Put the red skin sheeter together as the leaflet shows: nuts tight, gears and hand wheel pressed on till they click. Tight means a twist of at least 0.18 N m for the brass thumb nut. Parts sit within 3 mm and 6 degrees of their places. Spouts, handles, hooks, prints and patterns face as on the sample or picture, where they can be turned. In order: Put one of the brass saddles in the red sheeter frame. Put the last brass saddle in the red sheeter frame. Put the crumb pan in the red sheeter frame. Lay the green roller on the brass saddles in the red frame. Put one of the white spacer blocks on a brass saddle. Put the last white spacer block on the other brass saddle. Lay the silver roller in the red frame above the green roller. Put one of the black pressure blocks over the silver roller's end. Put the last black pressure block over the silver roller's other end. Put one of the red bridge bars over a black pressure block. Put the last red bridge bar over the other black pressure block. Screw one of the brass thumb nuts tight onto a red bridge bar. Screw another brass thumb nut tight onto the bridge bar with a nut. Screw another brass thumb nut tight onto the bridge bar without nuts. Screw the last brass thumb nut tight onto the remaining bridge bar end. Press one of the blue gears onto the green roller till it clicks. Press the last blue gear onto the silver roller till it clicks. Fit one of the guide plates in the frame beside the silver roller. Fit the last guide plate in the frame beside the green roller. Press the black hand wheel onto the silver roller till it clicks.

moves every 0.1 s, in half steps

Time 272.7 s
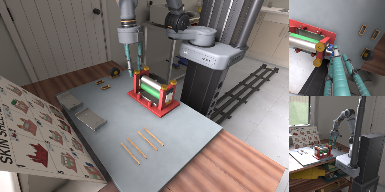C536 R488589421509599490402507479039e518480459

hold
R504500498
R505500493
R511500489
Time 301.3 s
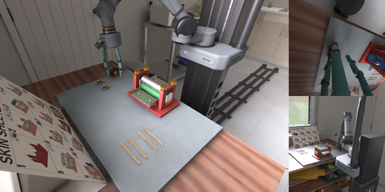C536 R464602443511599487598491520066e501491456

hold
hold
R500494500
R502484500500498502500
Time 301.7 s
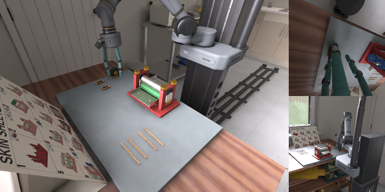C536 R464601443511599487598491520065e501491456

R504464498500488504500
R506446495500476504500
R509440491501460506500
R513448490501442510500
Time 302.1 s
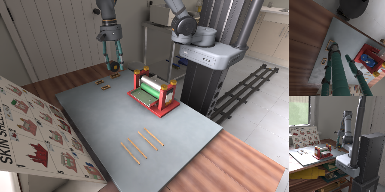C536 R465591442509599489593496538065e507485455

R515468488501432510500
R517486486501428510500
R515496486501426510500
R515498486503426508500
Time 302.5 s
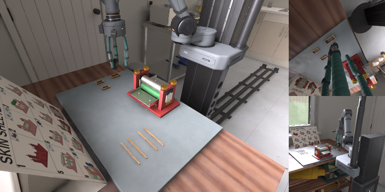C536 R468587439505600494560502580065e514482454

R517500486503426508500
R517502486503426508500
R517500486505426506500
R517500486507426505500
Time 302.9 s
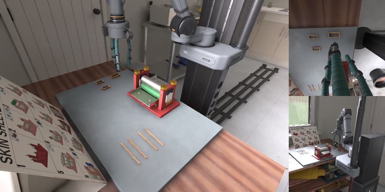C536 R472587436502600499507501600065e518480451

R515500486507424505500
R517502486506424503500
R515500486506426503500
R515502486508426501500
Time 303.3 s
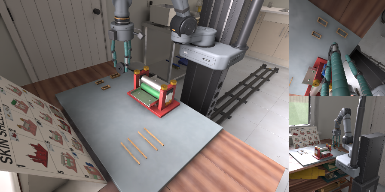C536 R475587433497600504452496588065e521479449

R517502486510426501500
R517502486510426501500
R517500486510426499500
R517500488510426499500
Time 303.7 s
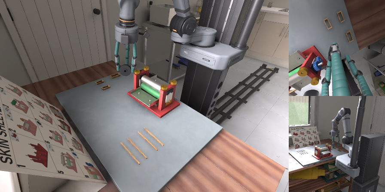C536 R479588430493599509412490547065e524478447

R515500486512426499500
R517502486512428497500
R515500486512436497500
R511500491510448497500
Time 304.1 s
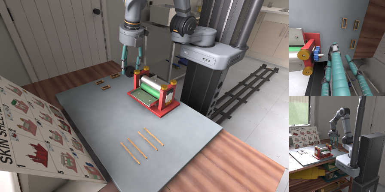C536 R482588427489599513401490495065e527478446

R507500493506466497500
R504500498504482500500
R502500500502494500500
hold
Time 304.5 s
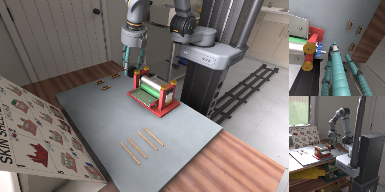C536 R483588426488598514403491477065e528478445

hold
hold
R502500498498498498500
R504500496
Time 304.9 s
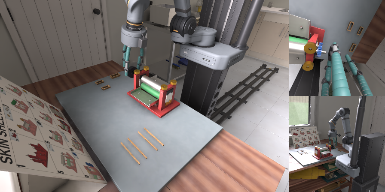C536 R483588426489598513403492476065e528478445

R506500495498498498500
R507500493
R507500491
R509500489
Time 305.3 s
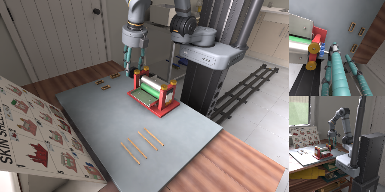C536 R485588424489599512403492476065e528477445

R507500491
R506500495
R507500493
R511500489
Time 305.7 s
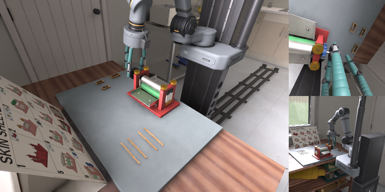C536 R486588423489599512403492476065e529477444

R511500489
R507500493
R504500496
hold
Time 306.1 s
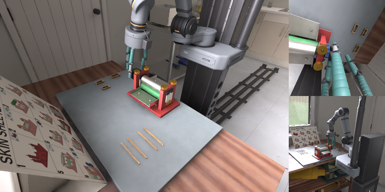C536 R488588421489599512403492476065e530477443

R504500496
R505500493
R505500493
R505500493
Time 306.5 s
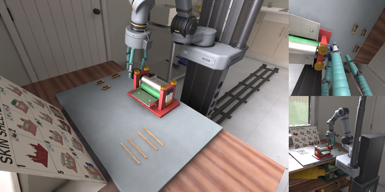C536 R488588421489599513403492476065e530477442

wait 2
R504500496
R502500498
R498500502
R495500507
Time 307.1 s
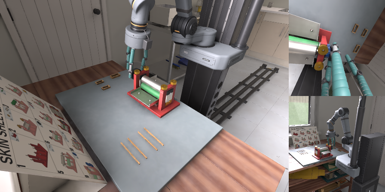C536 R488588421489599512403492476065e530477443

R493500509
R493500507
hold
hold
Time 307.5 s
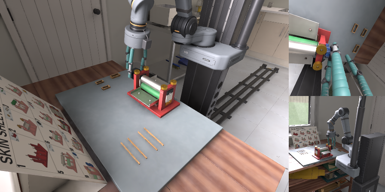C536 R487588422489599512403492476065e529477443

R498500500
R502500498
hold
R502500496500500500510
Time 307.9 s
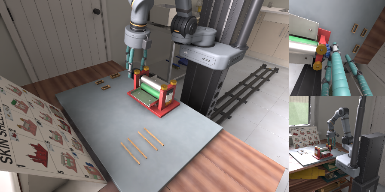C536 R487588422489599512403492476065e530477443

R502500498500500500509
hold
R500500500
hold
hold
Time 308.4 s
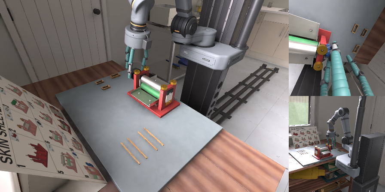C536 R488588421489599512403492476074e530477443

R500490500
R500474500
R500450500
R500430502
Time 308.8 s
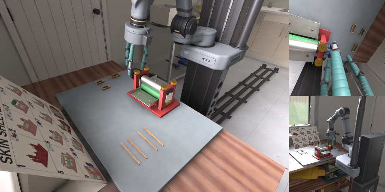C536 R488582421489599512403492476074e532476445

R500418500
R500416500
R500418500
R500424500
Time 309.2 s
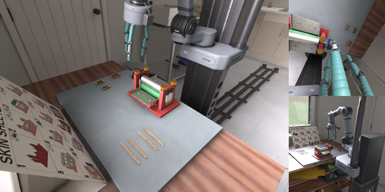C536 R488564421489599512403492476074e538474451

R500444500
R500468500
R500486500
hold
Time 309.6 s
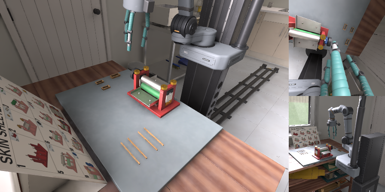C536 R488555421489599512403492476074e539474452

hold
hold
hold
hold
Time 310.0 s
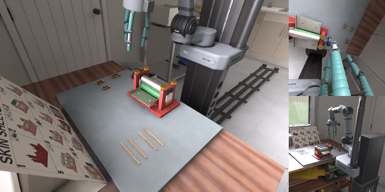C536 R488555421489599512403492476074e539474452

hold
hold
hold
hold
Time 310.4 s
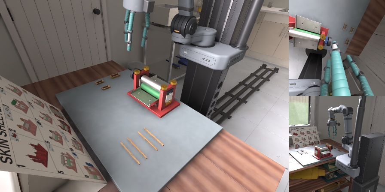C536 R488555421489599513403492476074e539474452

done
